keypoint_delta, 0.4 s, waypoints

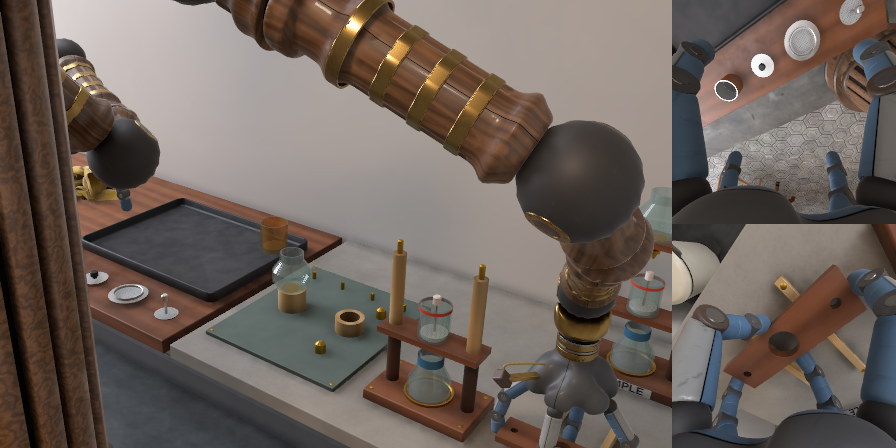R 360 784 917, 1 100 0, 59 0 81, 52, tips 0 -36 177, 101 0 178, 0 36 177, -102 0 178. L -520 597 1458, 0 100 0, 94 0 -35, 195, tips 0 110 179, 110 0 179, 0 -110 179, -110 0 179. Base. Camera 1592, 1 41 91, 100 -2 0

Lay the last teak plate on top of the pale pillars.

R404372493508499513491499488t500512495i463500503m500482492r537500503 L500500500499500500499500500 B500500500
